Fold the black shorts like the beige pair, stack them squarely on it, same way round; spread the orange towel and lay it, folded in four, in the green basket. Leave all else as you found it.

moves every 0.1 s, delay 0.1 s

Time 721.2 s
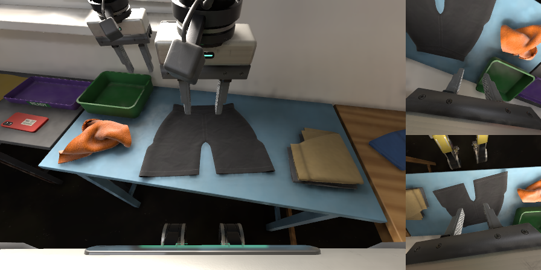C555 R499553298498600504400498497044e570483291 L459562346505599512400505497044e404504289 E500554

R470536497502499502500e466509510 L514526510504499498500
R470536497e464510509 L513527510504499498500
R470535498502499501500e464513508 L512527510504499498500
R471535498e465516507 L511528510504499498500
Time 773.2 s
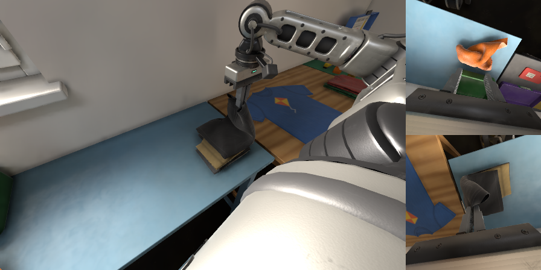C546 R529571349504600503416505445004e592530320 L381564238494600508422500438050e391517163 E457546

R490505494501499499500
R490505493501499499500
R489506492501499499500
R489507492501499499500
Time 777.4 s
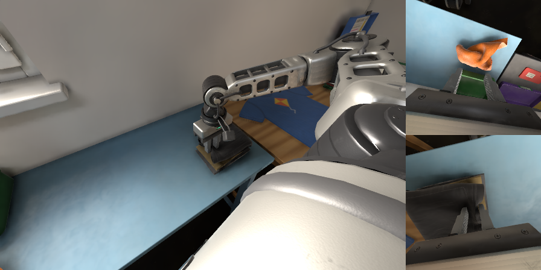C546 R508604332500600500420500440025e577531332 L382565238494600508422500438050e391517163 E457546

R495500496499501502500
R491500494498500502500
R489500492498500502500
R488500491
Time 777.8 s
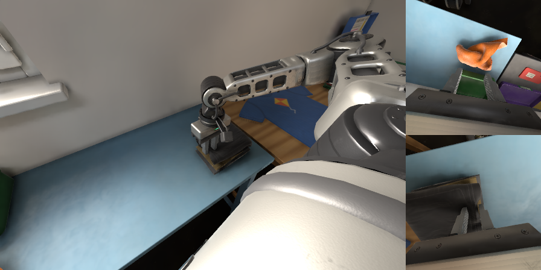C546 R505604330498600498420498440025e576531332 L381565238494600508422500438050e391517163 E457546

R487499491499500501500e489497507
R488498491e489497507
R490498492500500501500e492498504
R493496493500500501500e495498501
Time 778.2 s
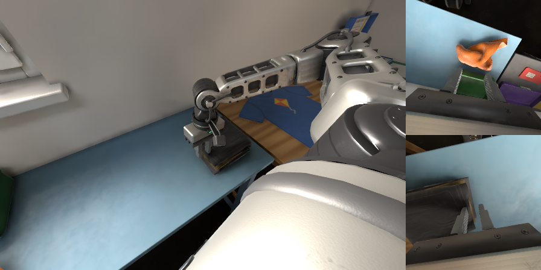C546 R500604326497600497420496440025e572530335 L382565238494600508422500438050e391517163 E457546

R495493494
R497490494
R497488495
R498485495
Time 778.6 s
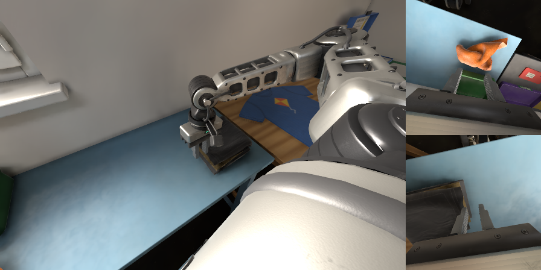C546 R498600324496600497420495440025e570529336 L382565238494600508422500438050e391517162 E457546

R499484495
R499483496
R500483496
R500483496
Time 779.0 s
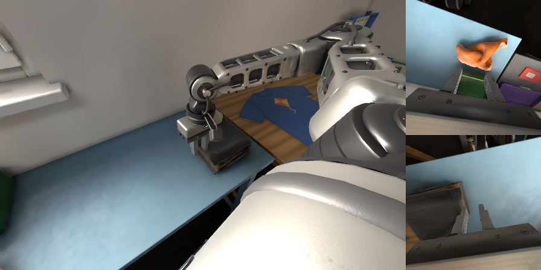C546 R497593322496600497420495440025e570528335 L381565238494600508422500438050e391517163 E457546

R501484497
R501488498
hold
R500499500
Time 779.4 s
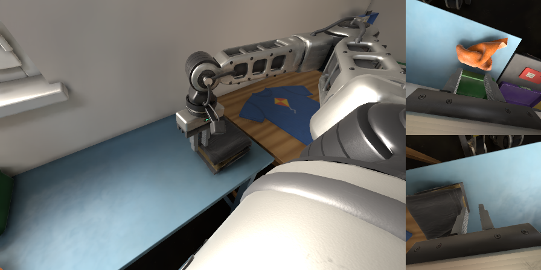C546 R498587321496600497420495440025e571526335 L381565238494600508422500438050e391517163 E457546

hold
hold
R499490495500500500519
R498480490500500499500
R498472485501499499500
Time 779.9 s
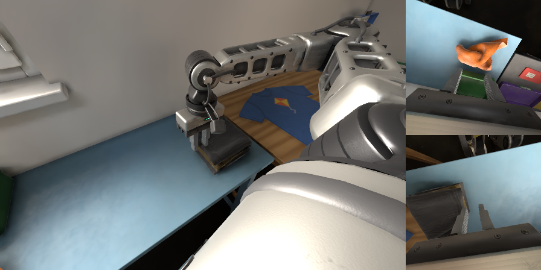C546 R498586320496600497420495440034e570526335 L382565238494600508422500438050e391517162 E457546

R498469483501499499500e491484502
R497465482501499499500
R497464482500499498500
R497465482500499498500
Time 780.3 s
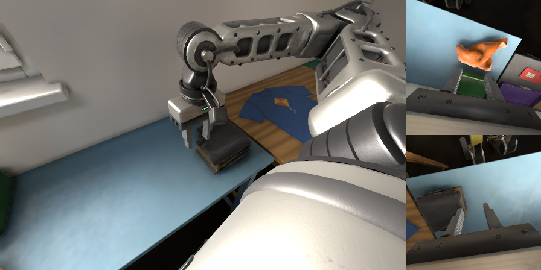C546 R496571312498600499421498439044e565518336 L381565238494600508422500438050e391517163 E457546

R497467483501499499500
R498471485501499499500
R498476487
R499486493
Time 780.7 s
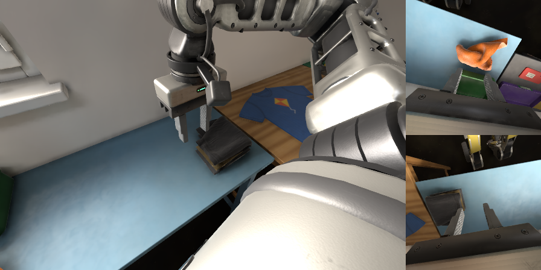C546 R496559306499600500422500438044e561512337 L382565238494600508422500438050e391517163 E457546

hold
R500500500
hold
E502500
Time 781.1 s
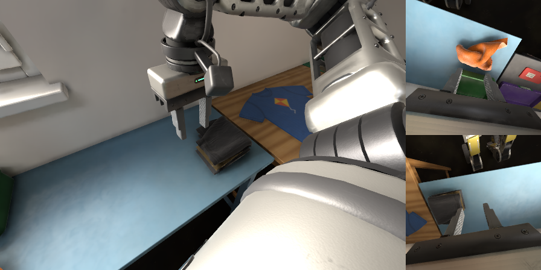C546 R495555304500600500422500438044e559510337 L382565238494600508422500438050e391517162 E457546

E517502
E545504
E579508
E610511
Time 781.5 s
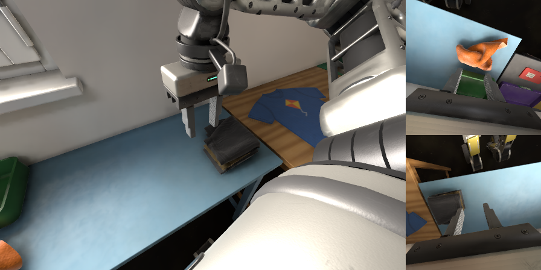C547 R503555304500600500416500446044e570510330 L383565250495600508416500446050e385517174 E463546

E631513
E639514
E633514
E614512
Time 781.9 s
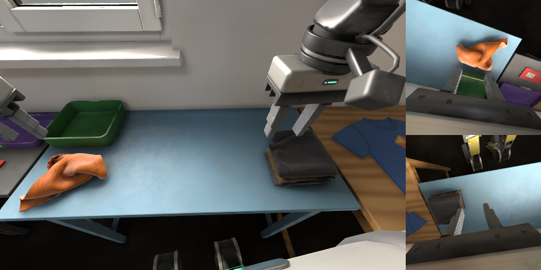C550 R542554293500600500400500497044e613509281 L412564308500600510400500497050e374516242 E494550

E582508
hold
hold
hold
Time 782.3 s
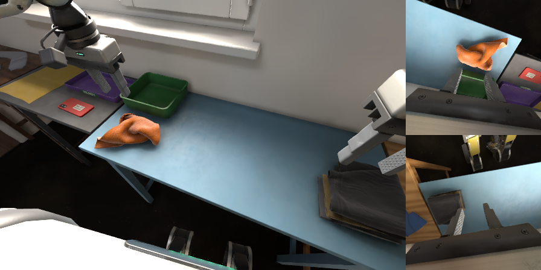C552 R562553276500600500405500531044e624508240 L444563334503600509405500531050e386515284 E513551

hold
hold
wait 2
L494502499500496500488
L487504497499492500500
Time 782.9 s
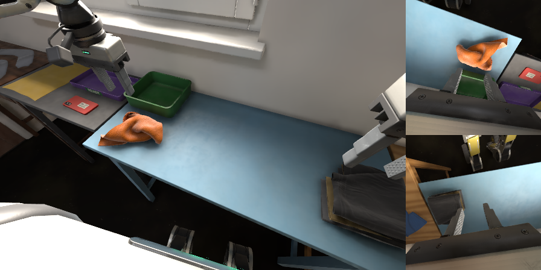C552 R562553275500600500405500532044e624508239 L445563335503600509405500532049e387515286 E514552

L483505496499490499500
L482506496499488499500
L481508495499487499500
L480510495498486499500
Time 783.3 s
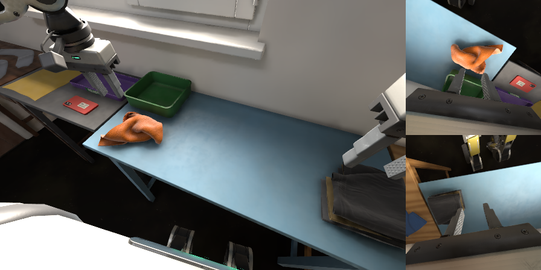C552 R562553275500600500405500532044e624508239 L438565333503600509401502516038e383518281 E514552

L479512495498485499500
L479513495498484499500
L479514495499484499500
L480516495499483499500
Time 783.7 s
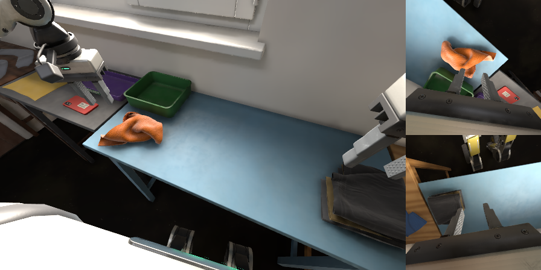C552 R562553275500600500405500532044e624508239 L429571331503600506400504493038e380523275 E514552

L480517495498483499500
L481518494498483499500
L482519495499483499500
L484519495499483498500
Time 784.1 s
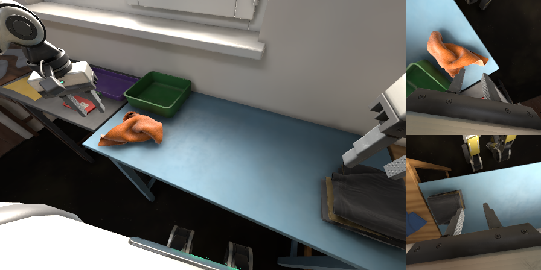C552 R562553275500600500405500532044e624508239 L421578329503600505405505468038e377527268 E514552

L485520496499483498500
L486522496500484498500
L487523496501485498500
L488523497501485498500
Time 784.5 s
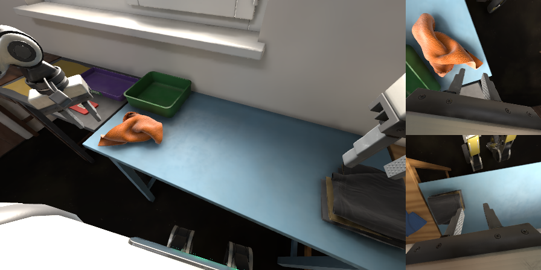C552 R562553275500600500405500532044e624508239 L415587327505600506416507446038e375530262 E514552

L489523497500486499500
L491522497500488499500
L492520497500489499500e500506494
Re499497499 L494517498500490499500
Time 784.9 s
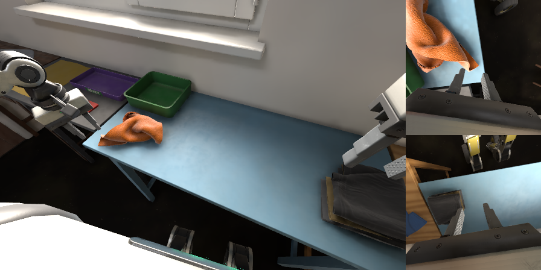C552 R562553275500600500405500532044e624508239 L410597325506600507428509431038e374532258 E514552

L497510500500494499500
hold
hold
hold
L499501499500503500496
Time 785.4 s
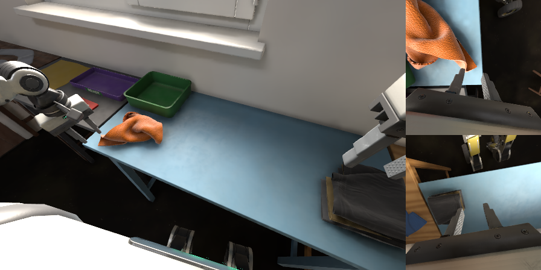C552 R562553275500600500405500532044e624507238 L409600325507600507434510426038e374533257 E514552

L498502498500505500500
L498503498500506500500
L498505498500507500500
L498508498500508500500
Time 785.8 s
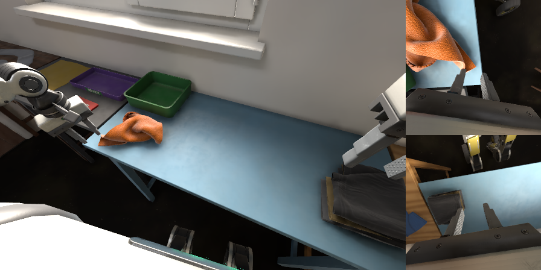C552 R562553275500600500405500532044e624507238 L409601325507600507430510430034e374533257 E514552

L499510498500508500500
L500511499500508500500
L500512500500508500500
L501513500500507500500
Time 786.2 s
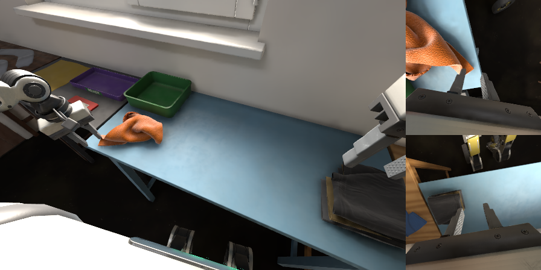C552 R562553275500600500405500532044e624507238 L408605324508600506422510438034e374533257 E514552

L502513501500505500500
L504513503
L505512504
L504508503
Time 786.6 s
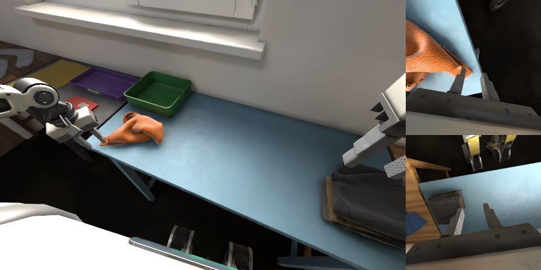C552 R562553275500600500405500532044e624507238 L409611325508600505417510444034e375531262 E514552

hold
hold
hold
L501502500500500500494
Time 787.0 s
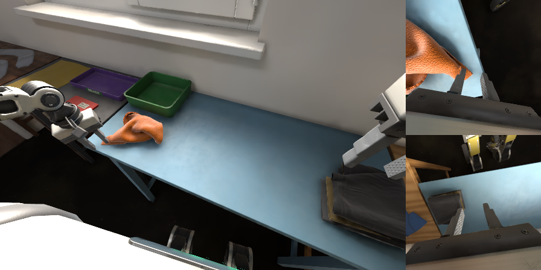C552 R562553275500600500405500532044e624507239 L410612325508600506418510444034e375531262 E514552

hold
L502502501500500500494
hold
L502502501500500500494
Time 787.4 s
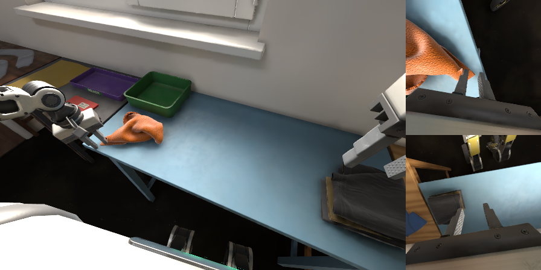C552 R562553275500600500405500532044e624507239 L410612326508600506417510444023e375531263 E514552

L503502501
L502501501500500500494
hold
L500502500499500500497
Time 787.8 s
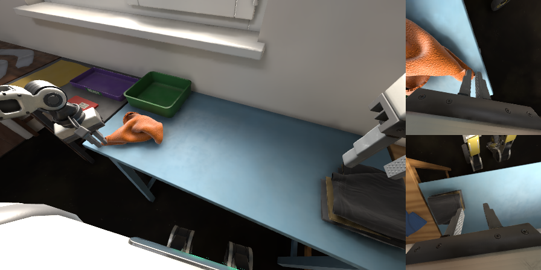C552 R562553275500600500405500532044e624507238 L411612326508599506417510445011e375531263 E514552

hold
L500502500500500500497
hold
hold
